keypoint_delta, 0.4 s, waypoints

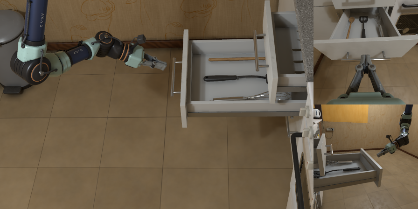R -111 1376 1328, 87 49 -6, -7 0 -100, 0. Base. Camera 1472, -7 77 64, 100 9 0

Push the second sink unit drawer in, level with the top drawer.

R559531497 B500500500
